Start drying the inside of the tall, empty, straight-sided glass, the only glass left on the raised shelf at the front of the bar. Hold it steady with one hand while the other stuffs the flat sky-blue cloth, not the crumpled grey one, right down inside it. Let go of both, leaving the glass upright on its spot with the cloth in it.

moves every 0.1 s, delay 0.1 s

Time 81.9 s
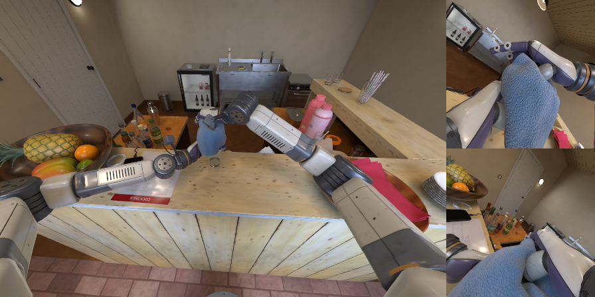C542 R483588369473595517438470573076t515484620i515606623m507544574r490540566l478539559e579582309 L501595356600506502502500400027t516467622i521404627m504446624r488427622l472424609e385581289 E502542

Rt499500500
R500498501t500499500
hold
R500499500
hold
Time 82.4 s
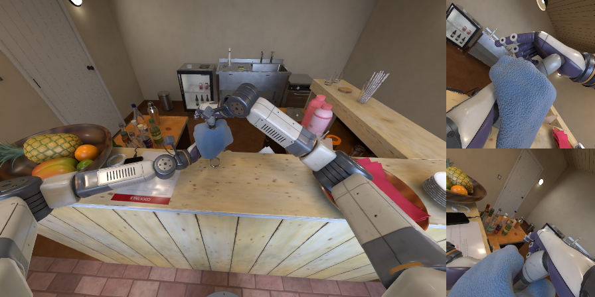C542 R483583370473595516438470573077t515483620i515606623m507544574r490540566l478539559e578580310 L501595356600507503503500400027t516467622i521404627m504446624r488427622l472424609e385580289 E502542

hold
hold
hold
hold
hold
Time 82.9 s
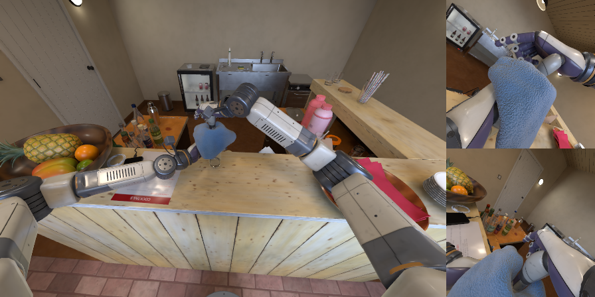C542 R483583370473595516438470573077t515483620i515606623m507544574r490540566l478539559e578580310 L501595356600507503503500400027t516467622i521404627m504446624r488427622l472423609e385580289 E502542

hold
hold
hold
Rt500501500
hold
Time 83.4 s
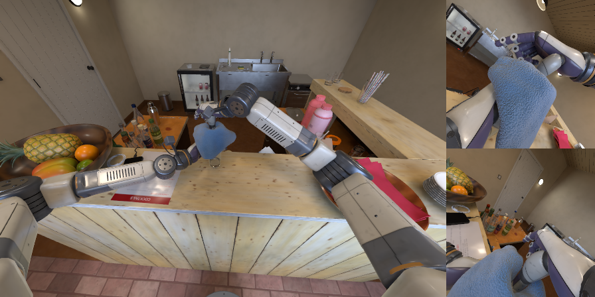C542 R483583370473595516438470573077t515483620i515606623m507544574r490540566l478539559e578580310 L501595356600507503503500400027t516467622i521404627m504446624r488427622l472423609e385580289 E502542

hold
hold
hold
Rt500501501
hold
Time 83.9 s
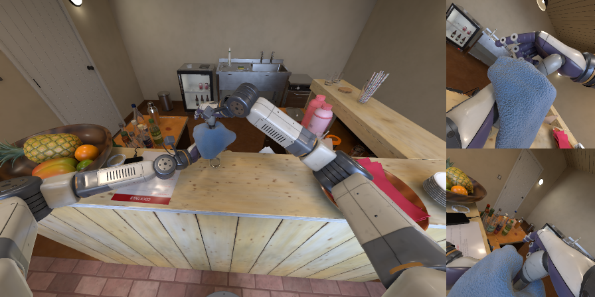C542 R483583370473595516438470573077t515483620i515606623m507544574r490540566l478539559e578580310 L501595356600507503503500400027t516467622i521404627m504446624r488427622l472424609e385580289 E502542

hold
hold
hold
hold
hold
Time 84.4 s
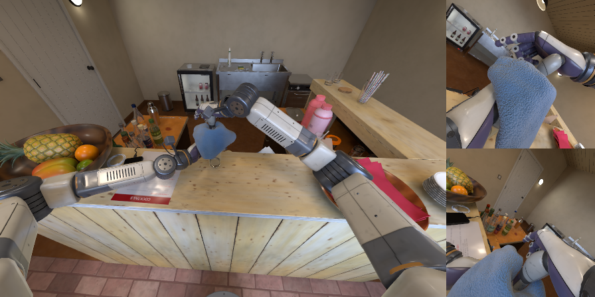C542 R483583370473595516438470573076t515484621i515606623m507544574r490540566l478539559e578580310 L501595356600507503503500400027t516467622i521404627m504446624r488427622l472423609e385580289 E502542

hold
hold
hold
hold
hold
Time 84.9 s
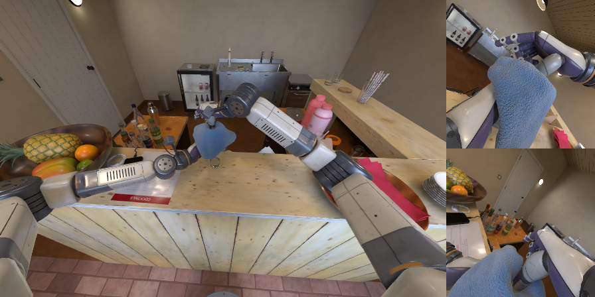C542 R483583370473595516438470573076t515484621i515606623m507544574r490540566l478539559e578580310 L501595356600507503503500400027t516467622i521404627m504446624r488427622l472423609e385580289 E502542

hold
hold
hold
hold
hold
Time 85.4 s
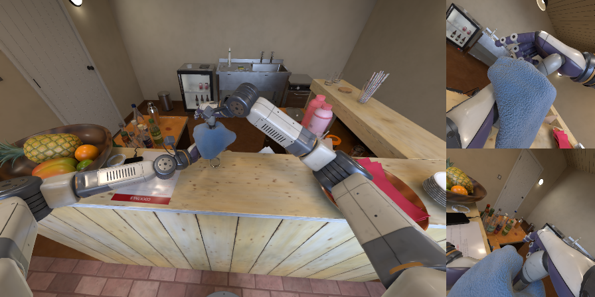C542 R483583370473595516438470573076t515484621i515606623m507544574r490540566l478539559e578580310 L501595356600507503503500400027t516467622i521404627m504446624r488427622l472423609e385580289 E502542

hold
hold
hold
hold
hold
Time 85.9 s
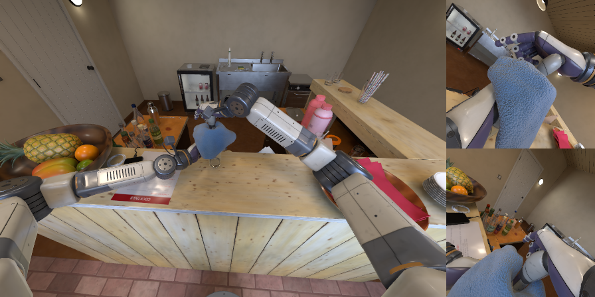C542 R483583370473595516438470573076t515484621i515606623m507544574r490540566l478539559e578580310 L501595356600507503503500400027t516467622i521404627m504446624r488427622l472423609e385580289 E502542

Rt499500500
hold
hold
hold
hold
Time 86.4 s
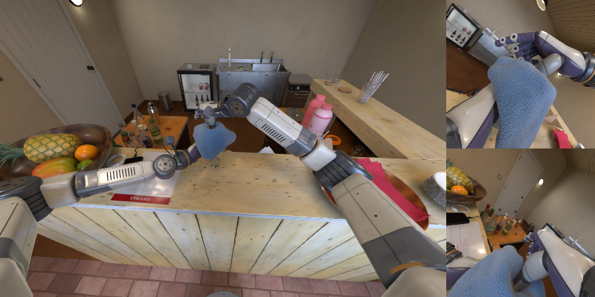C542 R483583370473595516438470573076t514484621i515606623m507544574r490540566l478539559e578580310 L501595356600507503503500400027t516467622i521404627m504446624r488427622l472423609e385580289 E502542

hold
hold
Rt500500499
hold
hold
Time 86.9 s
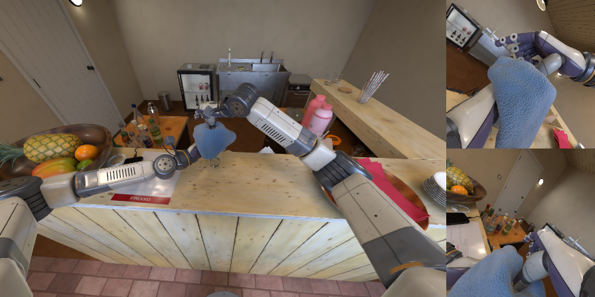C542 R483583370473595516438470573076t514484621i515606623m507544574r490540566l478539559e578580310 L501595356600507503503500400027t516467622i521404627m504446624r488427622l472423609e385580289 E502542

Rt501500500
hold
hold
hold
hold
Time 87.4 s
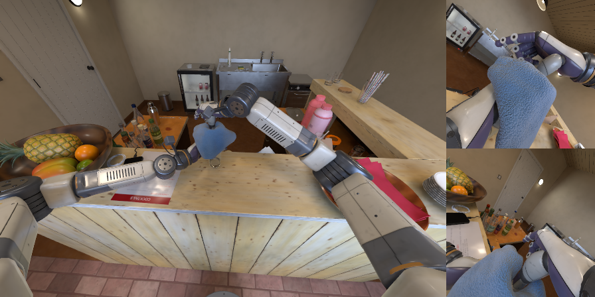C542 R483583370473595516438470573077t515483620i515606623m507544574r490540566l478539559e578580310 L501595356600507503503500400027t516467622i521404627m504446624r488427622l472423609e385581289 E502542

hold
hold
hold
Rt499500500
hold
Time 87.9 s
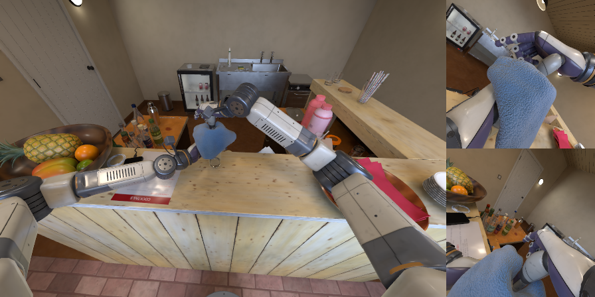C542 R483583370473595516438470573076t515483620i515606623m507544574r490540566l478539559e578580310 L501595356600507503503500400027t516467622i521404627m504446624r488427622l472423609e385580289 E502542

hold
hold
hold
hold
hold
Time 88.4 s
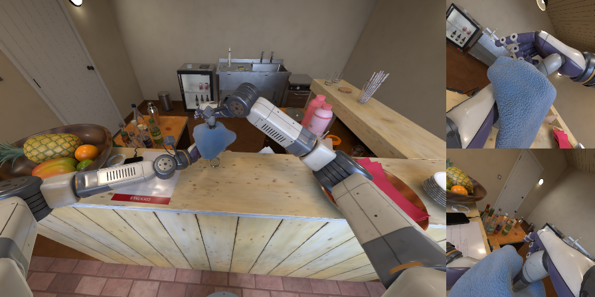C542 R483583370473595516438470573076t514483620i515606623m507544574r490540566l478539559e578580310 L501595356600507503503500400027t516467622i521404627m504446624r488427622l472423609e385580289 E502542

hold
hold
hold
hold
hold
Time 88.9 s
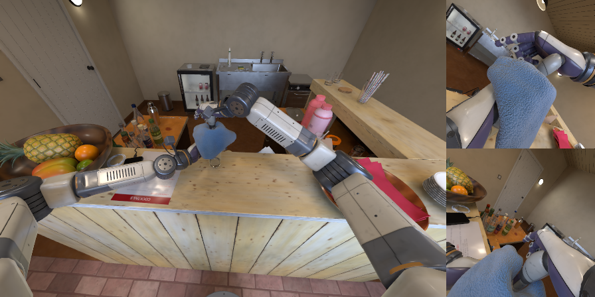C542 R483583370473595516438470573076t514483620i515606623m507544574r490540566l478539559e578580310 L501595356600507503503500400027t516467622i521404627m504446624r488427622l472423609e385580289 E502542

hold
hold
R500501500
R501507499500499500500
R502514498
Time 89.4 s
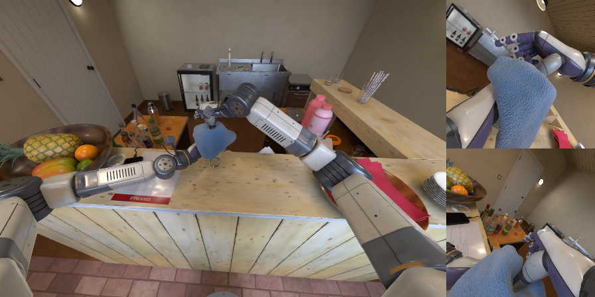C542 R483583370473595516438470573076t514483620i515606623m507544574r490540566l478539559e578580310 L501595356600507503503500400027t516467622i521404627m504446624r488427622l472423609e385580289 E502542

R502518498
R501518498499500500500t500501501
R499514498493500499500t501503502
R498508497488500498500t501503502
R498495498489500499500t501503502
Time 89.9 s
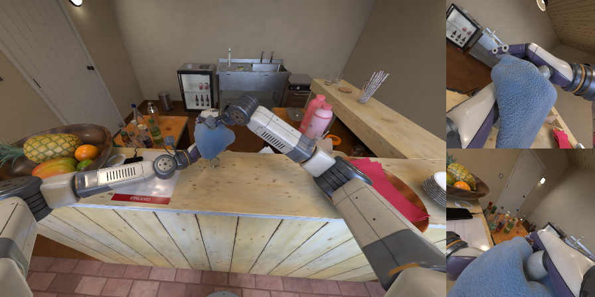C542 R483591369474596513437473573075t514485621i515606623m507544574r490540566l478539559e579583308 L501595356600507503503500400027t516467622i521404627m504446624r488427622l472423609e385580289 E502542

R498485500493500499500t500504501
R499476503t500503501
R499473505497500500500t500501500
R500471504498500500500t499499500
R499472499497500499500t501498500
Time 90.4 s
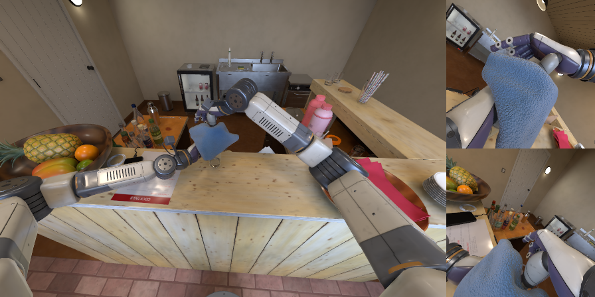C542 R483584369475597502437482576071t515489623i515606623m507544574r490540566l478539559e575577311 L501595356600507503503500400027t516467622i521404627m504446624r488427622l472423609e385580289 E502542

R500478491t500499500
R500488485499500500500
R501502486
R501513491e508507497
R501522496
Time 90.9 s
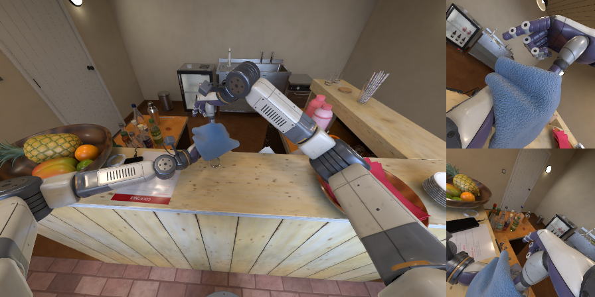C542 R483576365475597499437484576072t515488623i515606623m507544574r490540566l478539559e574573312 L501595356600507503503500400027t516467622i521404627m504446624r488427622l472423609e385581289 E502542

R500527499
R500529501
R500526502
R500516502
R500507500
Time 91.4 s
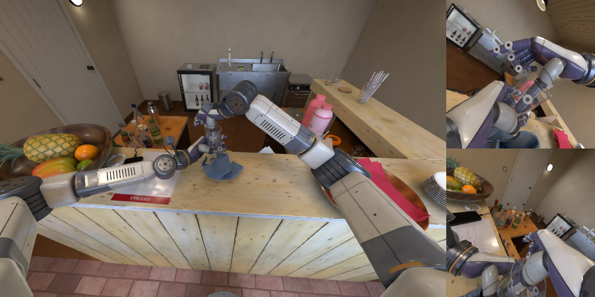C542 R483587364475597499437485576072t515488623i515606623m507544574r490540566l478539559e577579310 L501595356600507503503500400027t516467622i521404627m504446624r488427622l472423609e385580289 E502542

R500501500
hold
hold
hold
hold
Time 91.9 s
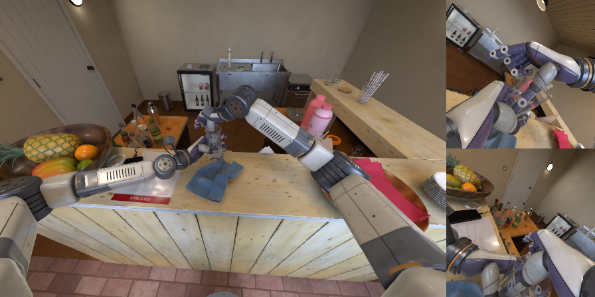C542 R483589364475597499437485576072t515488623i515606623m507544574r490540566l478539559e577580310 L501595356600507503503500400027t516467622i521404627m504446624r488427622l472423609e385580289 E502542

hold
hold
hold
hold
hold
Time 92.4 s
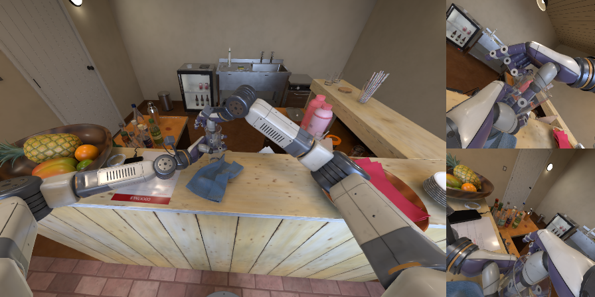C542 R483589364475597499437485576072t515488623i515606623m507544574r490540566l478539559e577580310 L501595356600507503503500400027t516467622i521404627m504446624r488427622l472423609e385580289 E502542

hold
hold
hold
hold
hold
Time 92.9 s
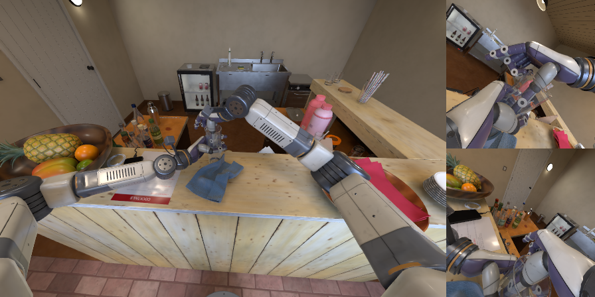C542 R483589364475597499437485576072t515488623i515606623m507544574r490540566l478539559e577580310 L501595356600507503503500400027t516467622i521404627m504446624r488427622l472423609e385580289 E502542

hold
hold
hold
hold
hold
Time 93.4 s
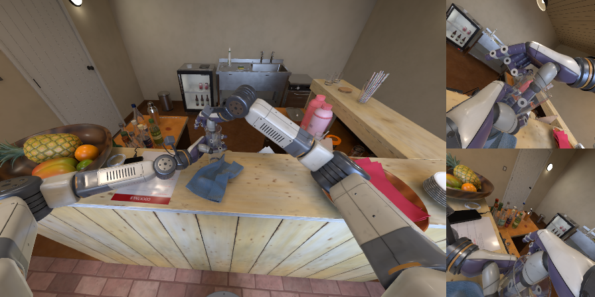C542 R483589364475597499437485576072t515488623i515606623m507544574r490540566l478539559e577580310 L501595356600507503503500400027t516467622i521404627m504446624r488427622l472423609e385580289 E502542

hold
hold
hold
hold
hold
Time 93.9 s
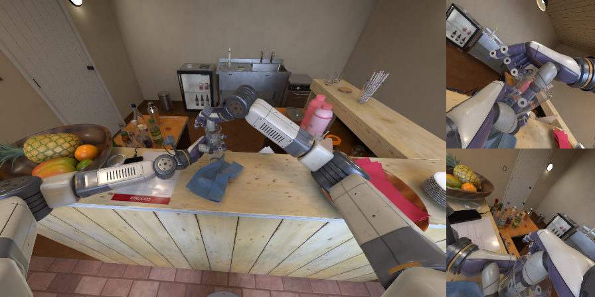C542 R483589364475597499437485576072t515488623i515606623m507544574r490540566l478539559e577580310 L501595356600507503503500400027t516467622i521404627m504446624r488427622l472423609e385580289 E502542

hold
hold
hold
hold
hold
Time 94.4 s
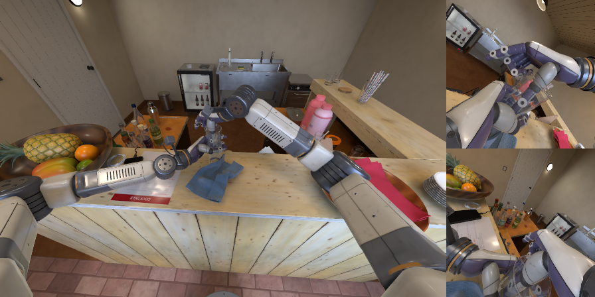C542 R483589364475597499437485576072t515488623i515606623m507544574r490540566l478539559e577580310 L501595356600507503503500400027t516467622i521404627m504446624r488427622l472423609e385580289 E502542

hold
hold
hold
hold
hold
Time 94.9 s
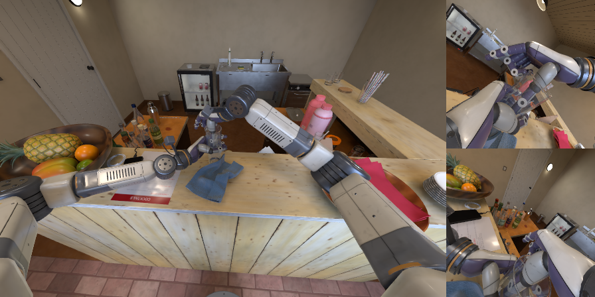C542 R483589364475597499437485576072t515488623i515606623m507544574r490540566l478539559e577580310 L501595356600507503503500400027t516467622i521404627m504446624r488427622l472423609e385580289 E502542

hold
hold
hold
hold
hold
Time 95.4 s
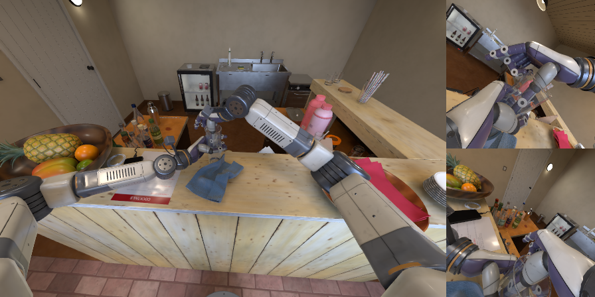C542 R483589364475597499437485576072t515488623i515606623m507544574r490540566l478539559e577580310 L501595356600507503503500400027t516467622i521404627m504446624r488427622l472423609e385580289 E502542

hold
hold
hold
hold
hold
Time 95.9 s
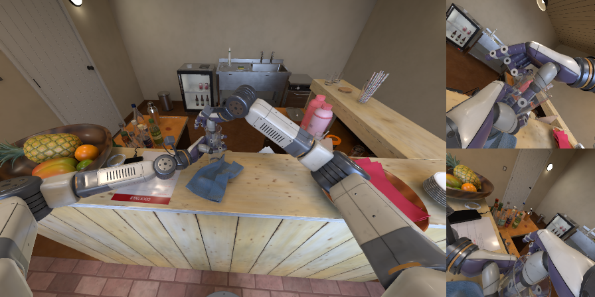C542 R483589364475597499437485576072t515488623i515606623m507544574r490540566l478539559e577580310 L501595356600507503503500400027t516467622i521404627m504446624r488427622l472423609e385580289 E502542

hold
hold
hold
hold
hold
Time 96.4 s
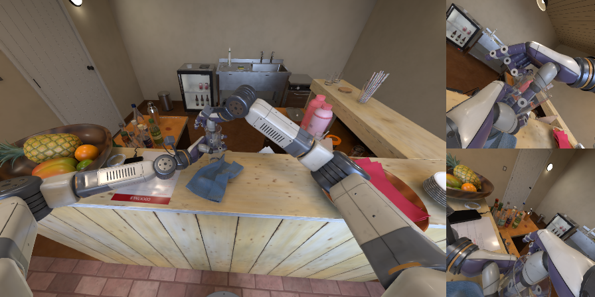C542 R483589364475597499437485576072t515488623i515606623m507544574r490540566l478539559e577580310 L501595356600507503503500400027t516467622i521404627m504446624r488427622l472423609e385580289 E502542

hold
hold
hold
hold
R500483503
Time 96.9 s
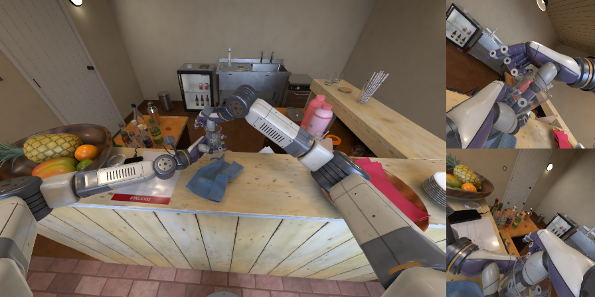C542 R483589364475597499437485576072t515488623i515606623m507544574r490540566l478539559e577580310 L501595356600507503503500400027t516467622i521404627m504446624r488427622l472423609e385580289 E502542

R500467506
R499455507
R499457505t500502500i500498501
R500461498500498499500
R504465490501496497500t500505501i500490502
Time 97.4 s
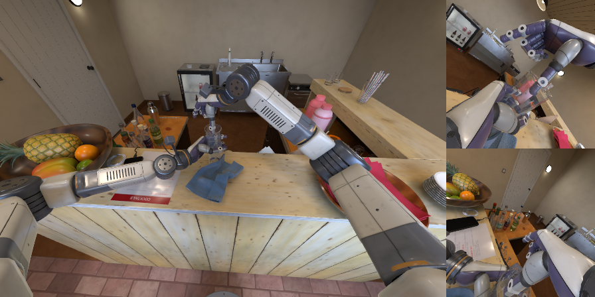C542 R483575366475597499437485576071t515489623i515606623m507544574r490540566l478539559e574572313 L501595356600507503503500400027t516467622i521404627m504446624r488427622l472423609e385580289 E502542

R507472478501493496500t500509501i500490501
R510478467501491495500t500514501i500487501
R512486458501490493500t500513500i500488500e515489498
R512492453502489492500t500512500i500487500e517490497
R510500451501489492500t500513500i500488500
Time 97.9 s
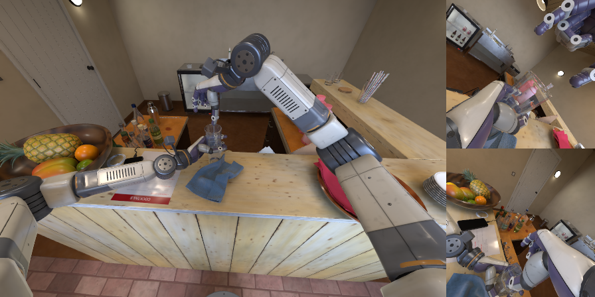C542 R486562354482598499428488568048t515503625i515590625m507544574r490540566l478539559e576564313 L501595356600507503503500400027t516467622i521404627m504446624r488427622l472423609e385580289 E502542

R508506450501489493500t500505500i500497500
R507514452501490493500t500514499i501489499m500500498r500500498l501500499
R505521453501490493500t500502500i500497500m500500501r499500500l501500501
R504528459500491494500t500503500
R502533466500493495500t500505499i500493499m500500501r500501500l500499500
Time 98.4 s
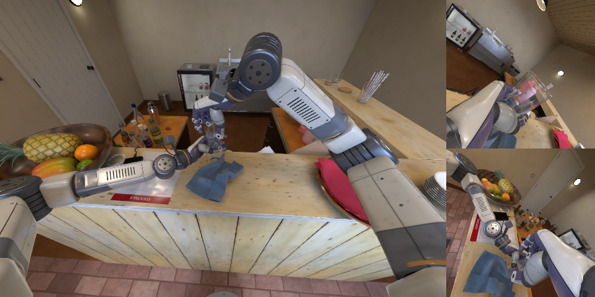C542 R491564333494600500417495555028t515517624i516576625m507544573r490540565l479539559e583564311 L501595356600507503503500400027t516467622i521404627m504446624r488427622l472423609e385580289 E502542

R501538477500495497500t499500500i500501500r501500500l500499500
R501542486500497498500t500499500
R500546493
R500548497l500501500
R499548499r499500500
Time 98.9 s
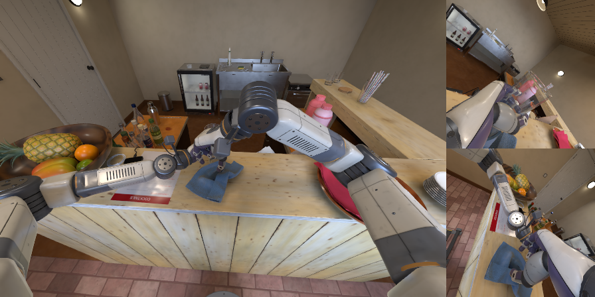C542 R492584320500600501412500547027t515518624i515576625m507544574r491540566l479538559e587575308 L501595356600507503503500400027t516467622i521404627m504446624r488427622l472423609e385580289 E502542

R499545500
R499538500
R499533500
R498528501
R498525501
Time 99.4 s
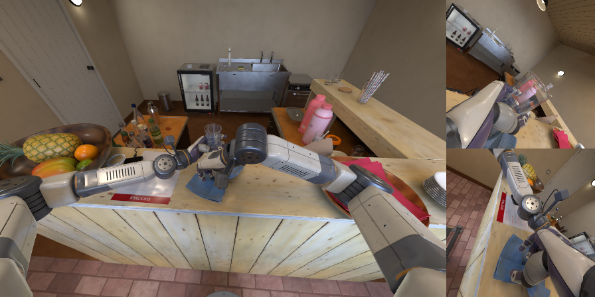C542 R491605320500600500412500547028t515517624i515577625m507544574r490540566l478539559e590587303 L501595356600507503503500400027t516467622i521404627m504446624r488427622l472423609e385580289 E502542

R498523501
R498521501
R499514501
hold
hold
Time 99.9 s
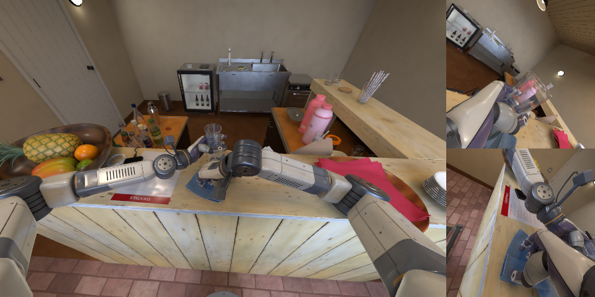C542 R490615320500600500412500547028t515517624i515577625m507544574r490540566l478539559e590593300 L501595356600507503503500400027t516467622i521404627m504446624r488427622l472423609e385580289 E502542

hold
hold
R500501500
R500502500
hold
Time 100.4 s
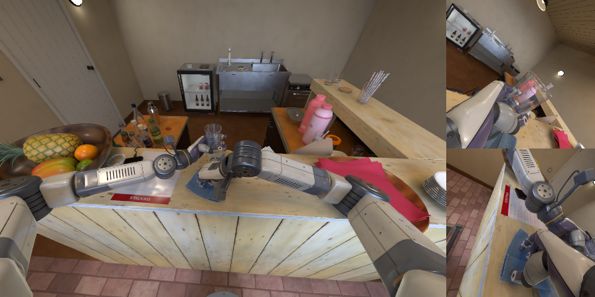C542 R491616320500600500412500547028t515517624i515577625m507544574r490540566l478539559e590593300 L501595356600507503503500400027t516467622i521404627m504446624r488427622l472423609e385580289 E502542

R500502500
R500502500
R503503500
R509502501
R517502501
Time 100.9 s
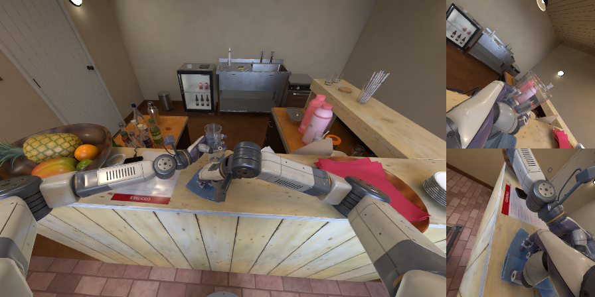C542 R491617320500600500412500547028t515517624i515577625m507544574r490540566l478539559e591594299 L501595356600507503503500400027t516467622i521404627m504446624r488427622l472423609e385580289 E502542

R525502501
R531503502
R535502502
R538502502
R539502502t499499500
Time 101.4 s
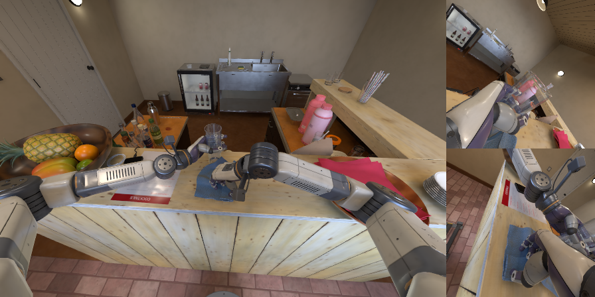C542 R503618321500600500412500547027t516518624i515577625m507544574r490540566l478539559e602593293 L501595356600507503503500400027t516467622i521404627m504446624r488427622l472423609e385580289 E502542

R538502503t499499501
R537502502t499498501
R533502502
R529502502
R523502502t499496500
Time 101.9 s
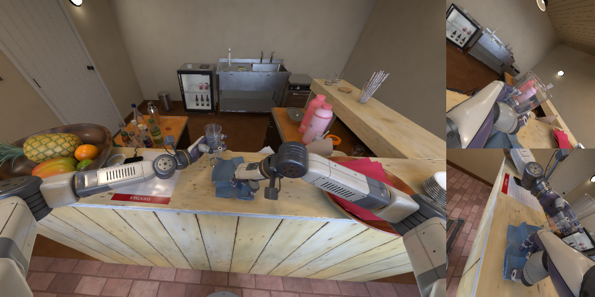C542 R521618322500600501412500548026t516519625i515577625m507544574r490540566l478539559e617589282 L501595356600507503503500400027t515467622i521404627m504446624r488427622l472423609e385580289 E502542

R518502501
R512502501
Rt499496500
hold
hold
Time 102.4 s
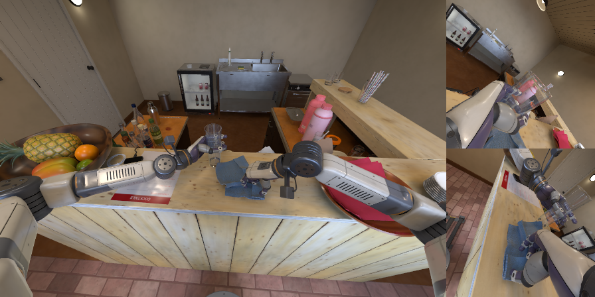C542 R528618323500600500412500547028t515518624i515577625m507544574r490540566l478539559e622587277 L501595356600507503503500400027t515467622i521404627m504446624r488427622l472423609e385580290 E502542

Rt499497500
R500499500
R500489500
R499479502500502500500t499498500
R498476504500505500500t500502500i500498500
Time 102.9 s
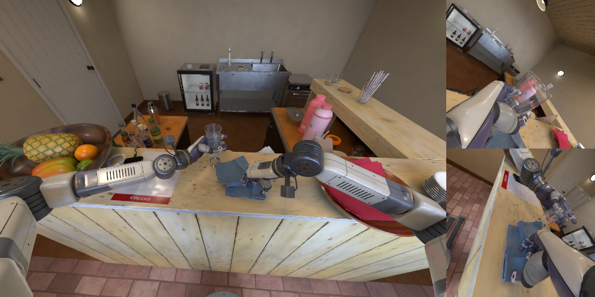C542 R528616322500600500412500547030t514515624i515577625m507544574r490540566l478539559e622586277 L501595356600507503503500400027t516467622i521404627m504446624r488427622l472423609e385580289 E502542

R497480507500508500500t501508499i500494499m500500498r500500498l500500499
R496487510500512500500t501502500i499500500m499500500r500500499l501500500
R495491513500515500500i500502500r500500501
R495495515500518500500r500500501
R495497517500519500500t500499500m500500501
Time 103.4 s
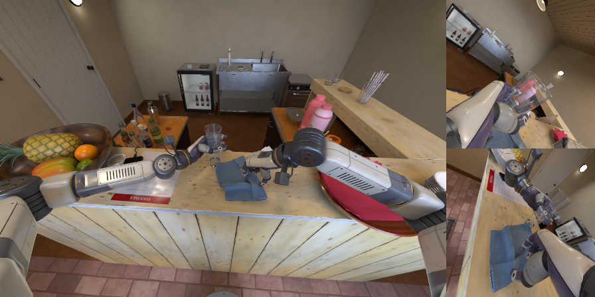C542 R527608326500600500420500561026t515518624i515575625m506544574r490540565l479539559e620584282 L501595356600507503503500400027t516467622i521404627m504446624r488427622l472423609e385580289 E502542

R494498517500520500500
R494498516500520500500
R494497516500520500500
R495498517500519500500
R495498517500519500500
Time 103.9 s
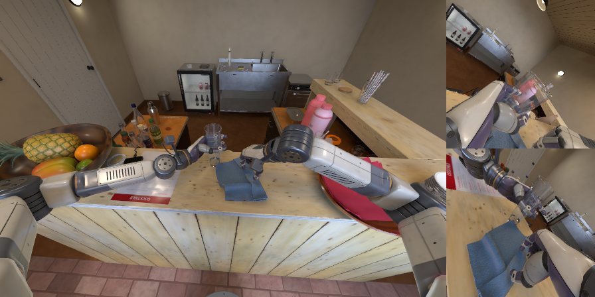C542 R524607334500600500445500583028t515517624i515576625m506544574r490540566l479539559e613585289 L501595356600507503503500400027t516467622i521404627m504446624r488427622l472423609e385580289 E502542

R495498516500520500500
R494497516501520500500
R494498516501519500500
R494500516500518499500
R495504514500516499500e482499512
